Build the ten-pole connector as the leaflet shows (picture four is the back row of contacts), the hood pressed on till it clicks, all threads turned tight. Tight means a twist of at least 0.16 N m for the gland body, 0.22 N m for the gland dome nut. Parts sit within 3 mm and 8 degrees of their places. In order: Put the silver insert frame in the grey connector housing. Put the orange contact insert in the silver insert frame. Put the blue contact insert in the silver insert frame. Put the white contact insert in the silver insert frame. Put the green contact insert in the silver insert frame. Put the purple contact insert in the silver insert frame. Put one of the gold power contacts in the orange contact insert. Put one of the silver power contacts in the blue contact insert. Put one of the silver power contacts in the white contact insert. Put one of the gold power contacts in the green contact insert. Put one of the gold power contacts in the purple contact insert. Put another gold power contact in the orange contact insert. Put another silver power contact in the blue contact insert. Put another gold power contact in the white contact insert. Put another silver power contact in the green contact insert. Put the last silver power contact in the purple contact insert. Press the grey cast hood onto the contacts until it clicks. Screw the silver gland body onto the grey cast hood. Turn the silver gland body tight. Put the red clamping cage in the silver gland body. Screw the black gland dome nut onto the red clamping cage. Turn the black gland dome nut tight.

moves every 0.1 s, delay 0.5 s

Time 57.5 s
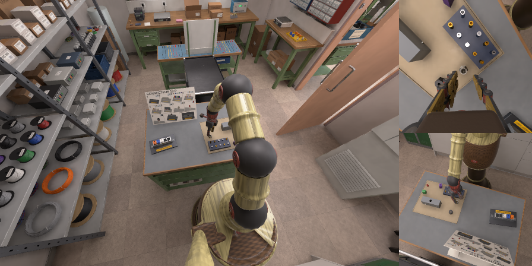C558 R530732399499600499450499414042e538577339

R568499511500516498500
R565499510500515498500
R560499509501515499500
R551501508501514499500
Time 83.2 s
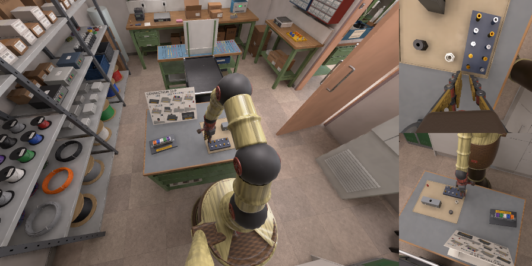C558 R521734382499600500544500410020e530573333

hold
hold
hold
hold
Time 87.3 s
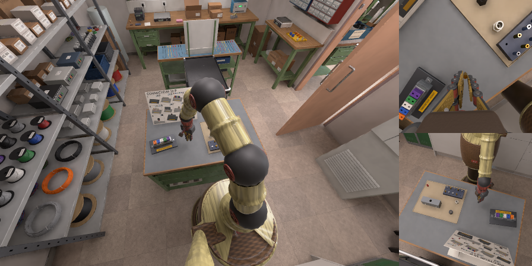C558 R478727381501600500589499455011e508572327

R435492497499475502500
R440492497499475501500
R448494498500476501500
R458498498500479501500
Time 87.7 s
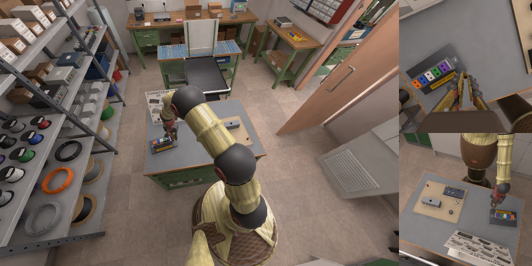C558 R449724380501600500599499489011e493576324

R471503498500484502500
R482506499500489502500
R492505499
R498502499501498501500
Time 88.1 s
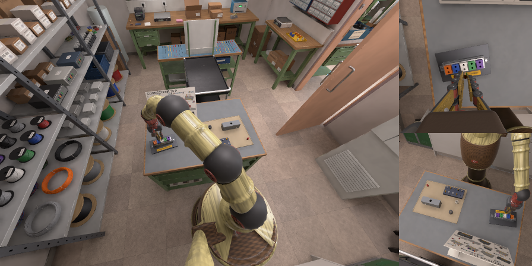C558 R423721379501600500597499525011e481584321

hold
R502498499500500500500
hold
hold
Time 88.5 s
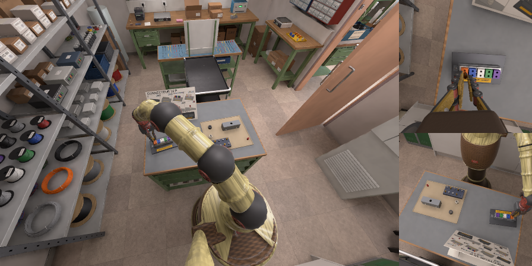C558 R412724379500600500589500545011e474591321

hold
hold
hold
R501499500
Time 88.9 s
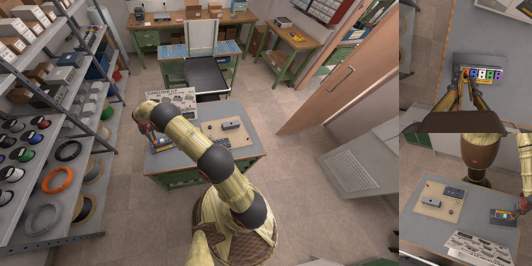C558 R411724379500600500589500545011e473591321

R501501500
R501502500
R501502500
R502501499
R502501499
R502501499
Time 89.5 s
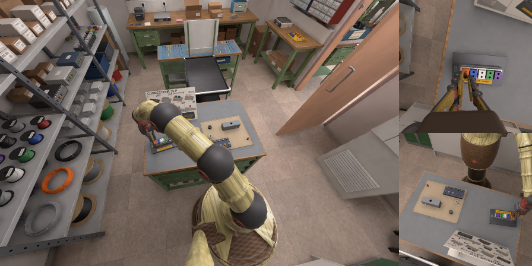C558 R411724379500600500589500545011e473592321

R501502499
hold
hold
hold
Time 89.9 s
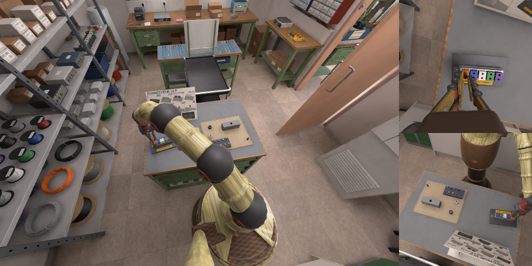C558 R411726380500600500589500545011e473593322

hold
hold
R502502499
R502507499
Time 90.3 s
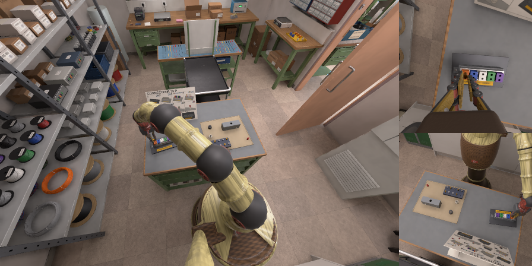C558 R411727380500600500589500545011e473594322

R502508499
R501506500500500500510
R501502499501500500505
hold
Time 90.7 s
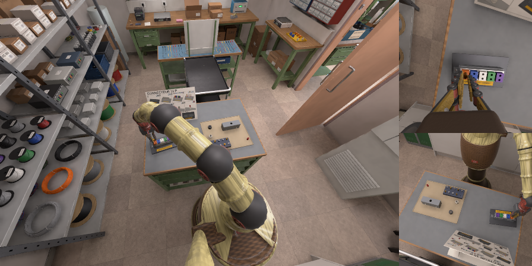C558 R411728380500600500589500545011e473594322

hold
hold
hold
hold
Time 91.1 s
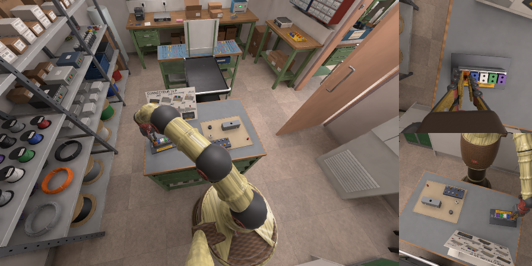C558 R411731380500600500589500545011e472596323

hold
hold
R502492499
R506486499
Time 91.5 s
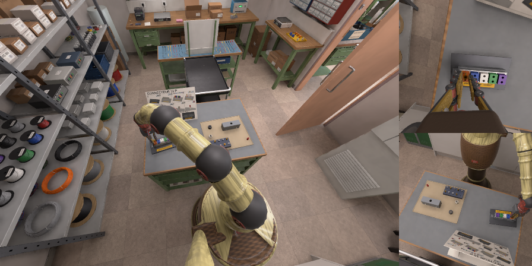C558 R411731380500600500589499545016e472596322

R517482499
R531484497500500500505
R549491495
R562498494499500500500
R570503494
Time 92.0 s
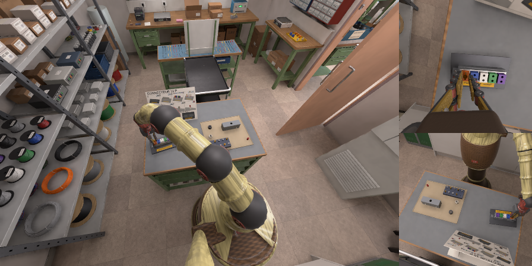C558 R412730379500600500589499545016e472596322

R571503495
R571503494
R571503494
R572503493
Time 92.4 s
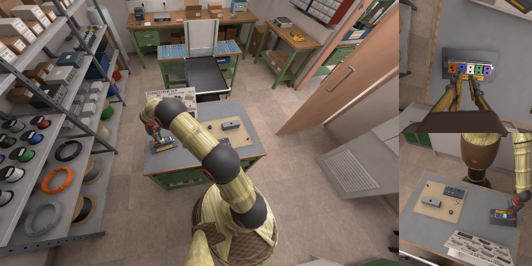C558 R426725378500600501589500545016e479586321

R572503494
R572503494
R572503494
R572503494
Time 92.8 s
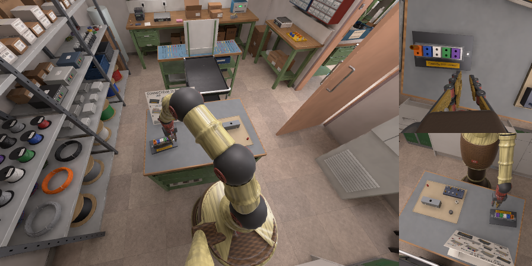C558 R454728376499600500589500545021e492577323

R571503494
R568503495
R563503495
R554504496
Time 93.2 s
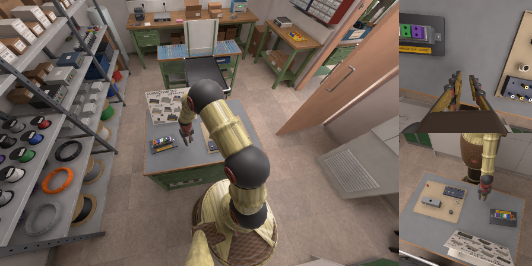C558 R482729374499600500589501545021e506571324

R544505497
R531509497500500499500
R521510499
R511508499
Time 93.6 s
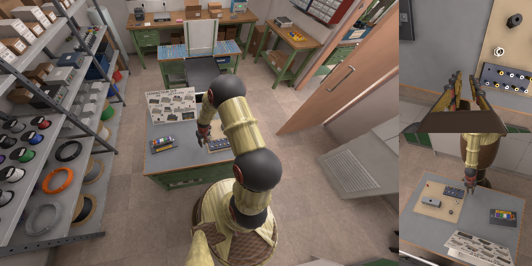C558 R510732371500600500589501545021e521569326

R504503500
R501500499
R500499499
hold
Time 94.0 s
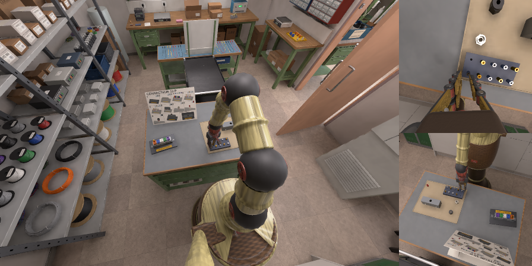C558 R526735370500600500589500545021e532569328

hold
hold
hold
R501501499
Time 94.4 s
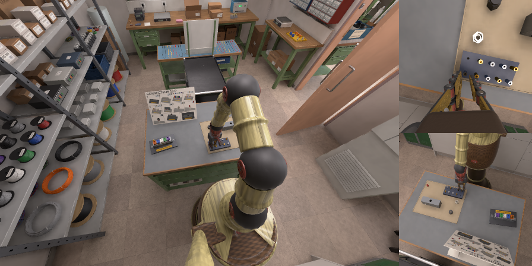C558 R528737370500600500589500545021e533571329

R501504499
R501506499
R501506499500500500487
R501506499
R500506499
hold
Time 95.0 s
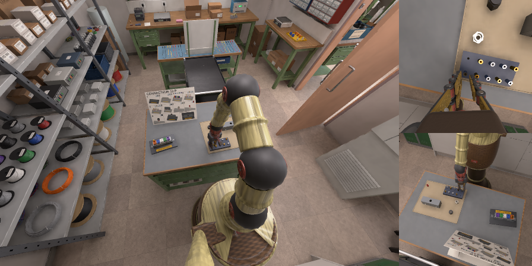C558 R528737370500600500589500545021e533571330

R501500499
hold
R501498499500500500494
R501498499500500500494
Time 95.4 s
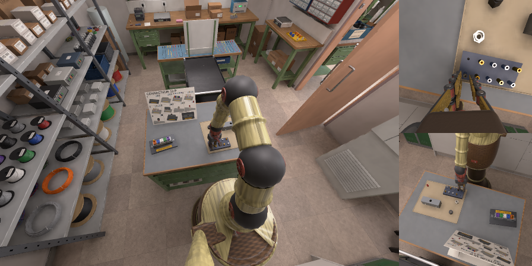C558 R528740370501600500589500545021e533574331

R500499500500500500495
R501499499
hold
R501498499
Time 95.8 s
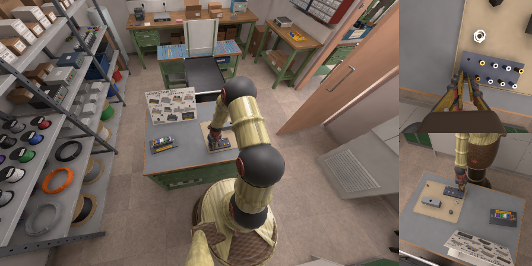C558 R528741370501600500589500545011e533575332

hold
hold
hold
hold
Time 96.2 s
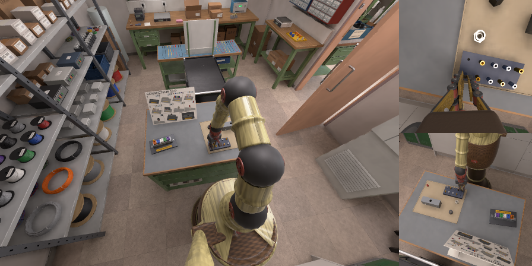C558 R528741370501600500589500545011e533575332

R501492499
R501485499
R501477499
R499476499
R492481500
R482488501
R465493503
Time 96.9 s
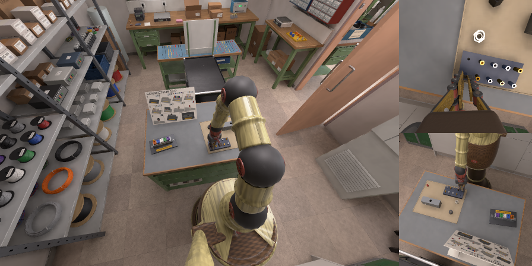C558 R528740370501600500589500545011e533574331

R449493505
R438492506
R433491505
R431491506
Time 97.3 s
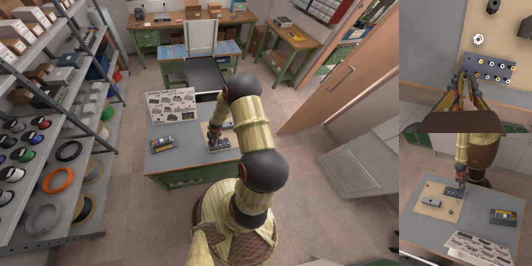C558 R525732370501600500589500545011e532568327

R431491505
R431491506
R432491507
R431492507
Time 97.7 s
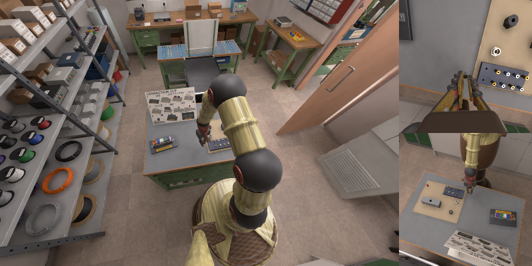C558 R504729372502600500589499545011e521568325

R431492506
R431491506
R432491506
R435491506
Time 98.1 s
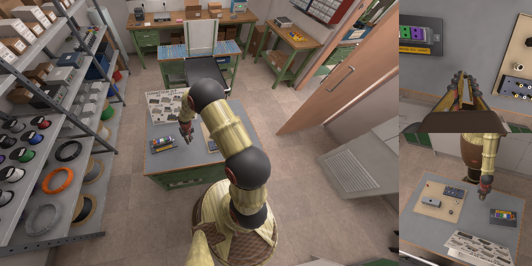C558 R476726376502600500589499545011e507570324

R440492506
R450494505
R460498503
R472503502
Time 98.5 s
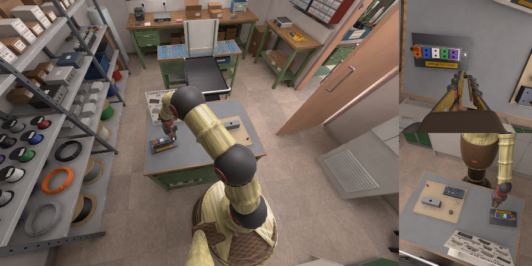C558 R448723379501600499589499545011e493576322

R482505501501500501500
R492505500
R498502500
hold
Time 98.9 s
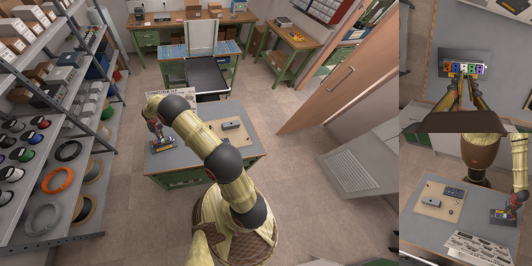C558 R425721381501600499589499545011e482584322

hold
R501498499
hold
hold
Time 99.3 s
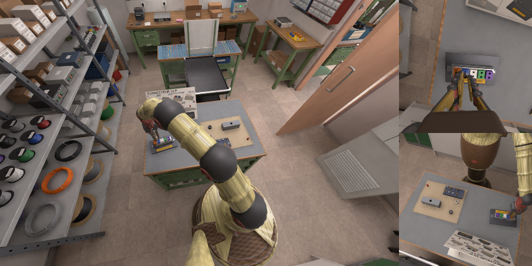C558 R418724382501600500589499545011e477590322

hold
hold
R502499499
R502501499
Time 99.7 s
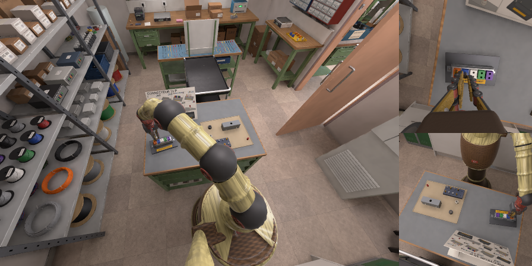C558 R417724382500600500589500545011e477590323

R502503499
R501503500
R501503500
R502504499
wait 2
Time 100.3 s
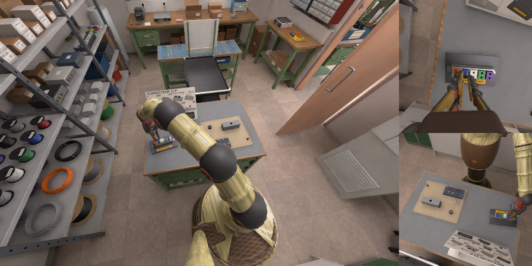C558 R418725382501600500589500545011e476591323

R502498498
R502494498
R502493498
hold
